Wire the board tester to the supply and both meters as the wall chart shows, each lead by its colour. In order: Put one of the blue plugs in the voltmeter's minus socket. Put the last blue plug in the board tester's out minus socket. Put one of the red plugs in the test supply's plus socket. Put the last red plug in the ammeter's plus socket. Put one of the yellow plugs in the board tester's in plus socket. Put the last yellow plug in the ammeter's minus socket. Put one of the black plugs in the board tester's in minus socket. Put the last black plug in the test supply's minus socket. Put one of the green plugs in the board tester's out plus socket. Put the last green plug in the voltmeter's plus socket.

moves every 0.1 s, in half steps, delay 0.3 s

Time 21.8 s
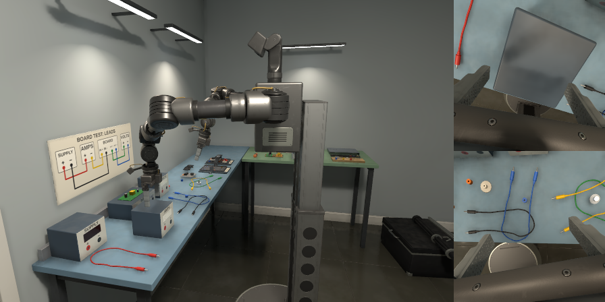C513 R453599628469595499498500600110e481512682 L418622523500600500506500600110e450521477

L501500498 B502500573
R500500497 B502500577
B502500580
B502500583
R501498498 B502500582
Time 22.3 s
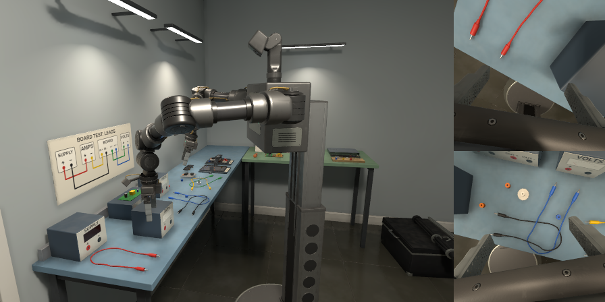C513 R438599602470595492476500597110e456512664 L426622492500600500485500599110e465521456

B503500582
B503500579
B502500575
B501500571
B502500566
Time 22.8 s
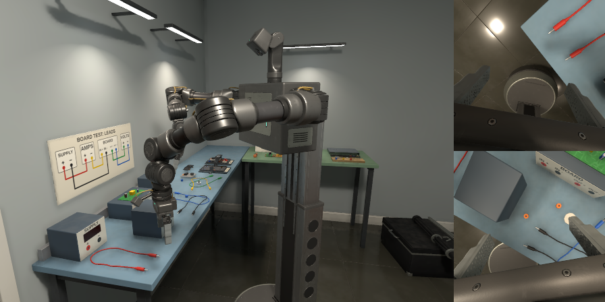C513 R428599562474595484448500585110e426512626 L449622453500600500456500590110e497521431

B502500558
R500500503 B501500549
B501500540
R499500504 L498498503 B501500531
R499500504 B501500522
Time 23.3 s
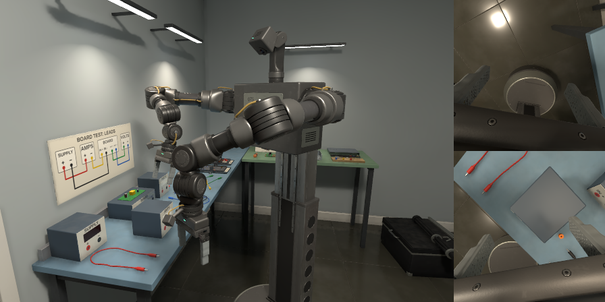C513 R429599524479595477427500568110e410512584 L479622426500600500433500575110e533521416

B500500511
R499500504 L499500502 B504500503
B514500499
B527500500
B540500500
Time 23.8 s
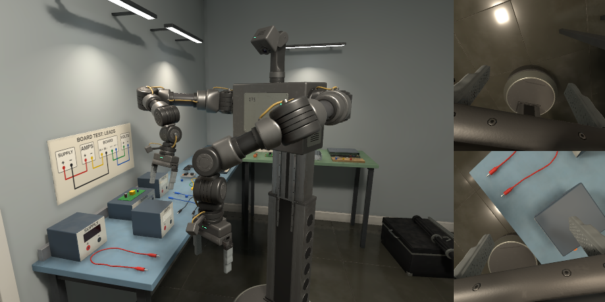C513 R431599513481595476421500562110e407512573 L489622419500600500427500569110e542521415

B550500501
B557500501
B560500502
B559500501
B556500501
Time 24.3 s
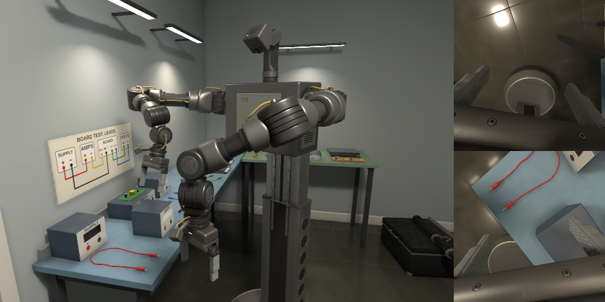C513 R418599500481595475421500562110e392512557 L476622406500600500427500569110e526522399

R502498501 B549500501
B538500501
B527500500
B513500500
B503500496
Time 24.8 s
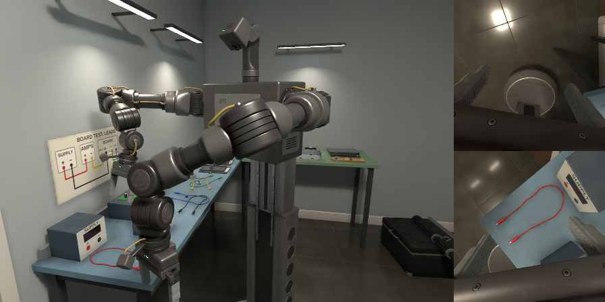C513 R399600480481595476421500561110e376512540 L458622385500600500427500568110e511522381

B499500488
B499500478
L496500502 B500500469
R494504501 B500500460
R496502502500502500500 B500500451
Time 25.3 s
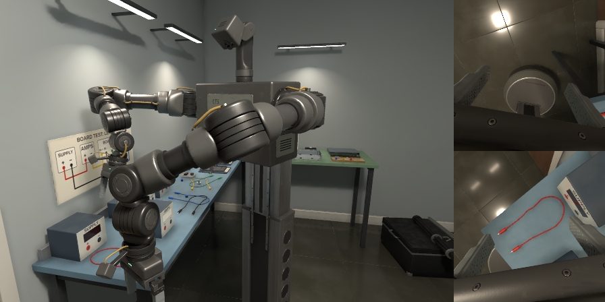C513 R395599476481595476422500562110e371512536 L452622381500600500428500569110e504522376

B500500444
L501496506 B500500438
B500500431
B500500426
R499502502 B500500422
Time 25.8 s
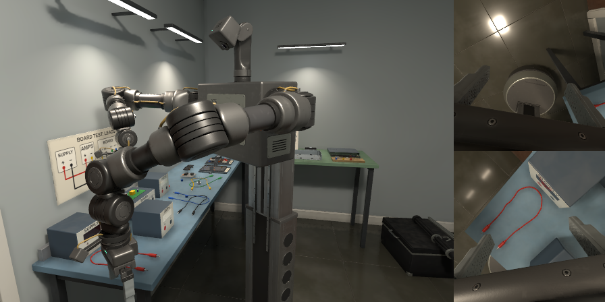C513 R391600497477595479433500574110e377512560 L432622394500600500439500579110e484522381

B500500419
B500500418
B500500416
B500500416
B500500418
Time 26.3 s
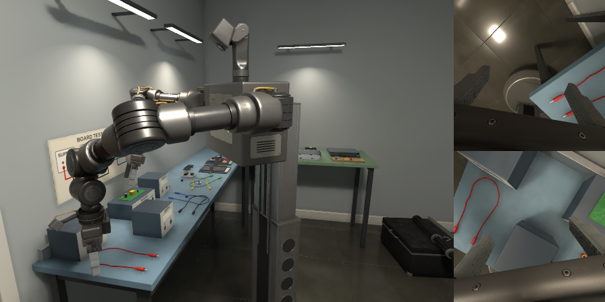C513 R393600538472595487458500591110e401512606 L401622428500600500466500594110e443522403

L500500500 B500500421
B500500425
R501498498 B500500430
B500500435
B499500442
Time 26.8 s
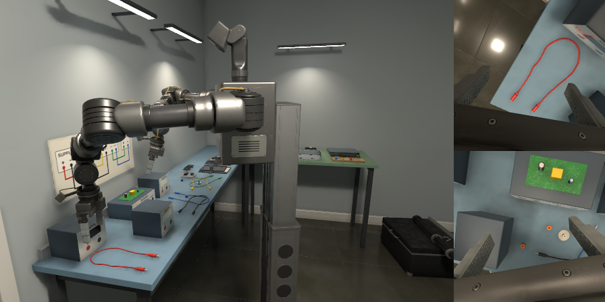C513 R407600576469595496487500599110e435512638 L382622469500600500495500600110e415522431

B499500449
L500500497 B500500457
R500500497 L501500496 B501500466
B500500476
B500500485
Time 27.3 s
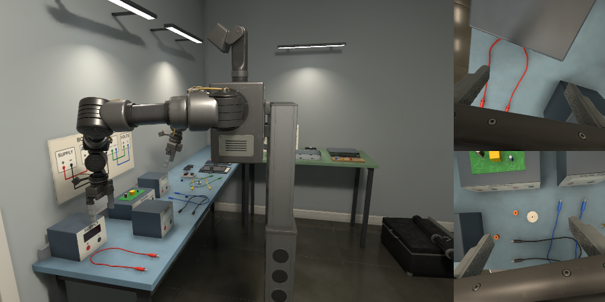C513 R423599599469595502507500600110e459512652 L377622498500600500516500599110e403522452

R498498496 L501500496
hold
hold
hold
hold
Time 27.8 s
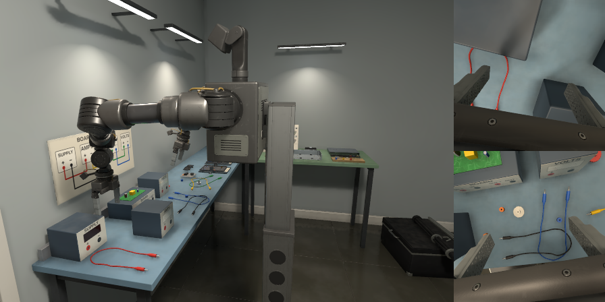C513 R430599606469595505515500599110e469512656 L376622509500600500524500597110e398522461

R500504503500500500489
R498524519500504500500
R495550536500510500471
R490576555500514500500
R489596570498518499470
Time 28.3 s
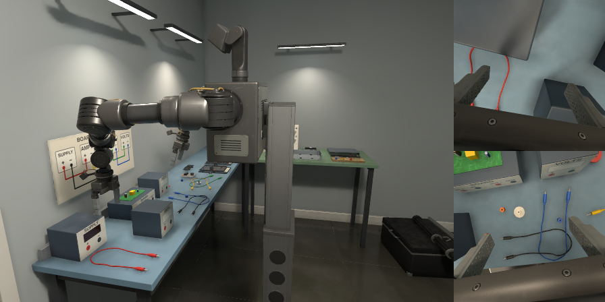C513 R429600606469595505515500599110e469512656 L376622509500600500523500597110e398522461

R487608579498520499500e538560519
R489608580500520500479
R488600574500518500500
R491592567500516500488
R490578555500514500500
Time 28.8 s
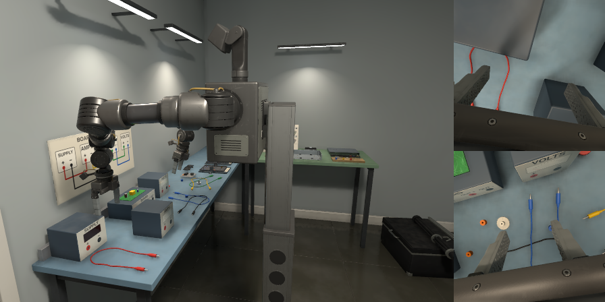C513 R426621622471595508529501596055e478527661 L376622509500600500523500597110e398521461

R492566547500512500494
R493550535500508500500
R495536526500506500500
R497518513
R499506504
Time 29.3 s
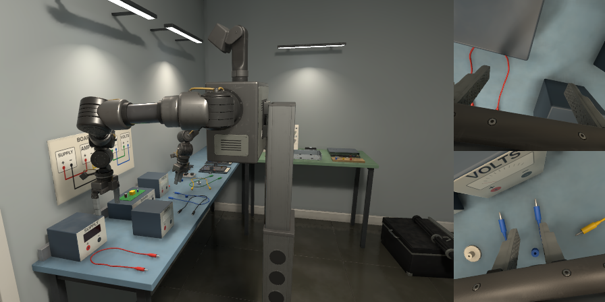C513 R424640636473596511540500592030e481537661 L376622509500600500523500597110e398522461

hold
hold
R499516502502502501500
R497532500502502501497e486514489
R496544502
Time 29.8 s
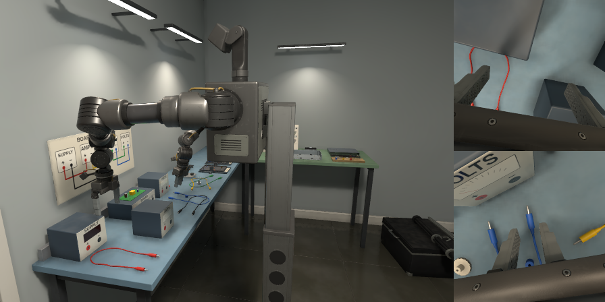C513 R424645639474596512542500591030e481539661 L376622509500600500523500597110e398522461

R496544502500502500500
R496540502
R496532502
R496524502
R499518502
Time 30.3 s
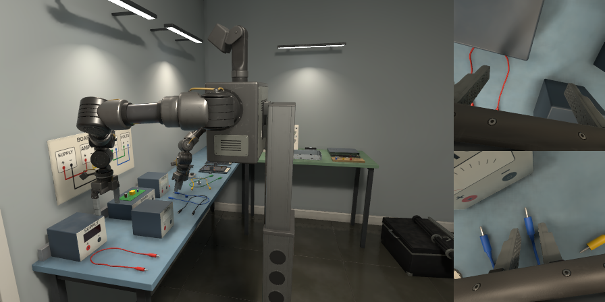C513 R423654640474596513544500590027e478543658 L376622509500600500523500597110e398522461

hold
hold
R500504500
R500504500500500500473
hold
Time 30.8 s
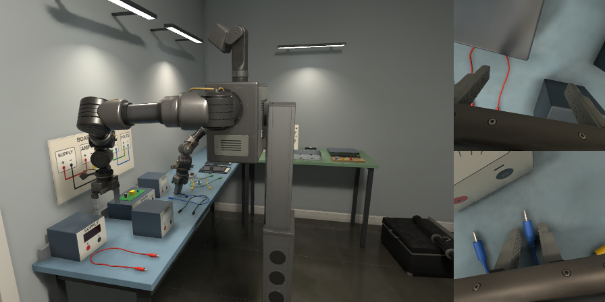C513 R422658640473595513544500590027e477547656 L376622509500600500523500597110e398522461

hold
hold
hold
hold
hold
hold
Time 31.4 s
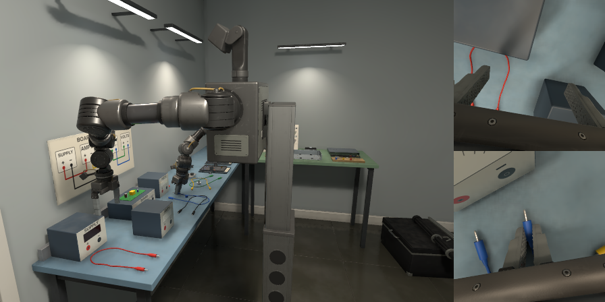C513 R422658640473595513544500590011e477547656 L376622509500600500523500597110e398522461

R502478504
R502448504
R503416502500494500500e519446527
R512408501500486500500e527440531
R520440503500474500500e532454527
R522486504500464500500
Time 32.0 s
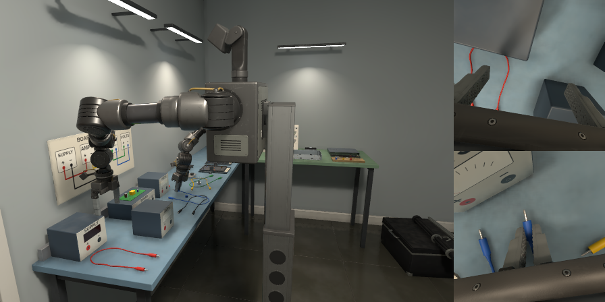C513 R422650640473595513543500590011e480542659 L376622509500600500523500597110e398522461

R506528505500470500500
R486546505500482500500
R474544500
R477532497
R487516497
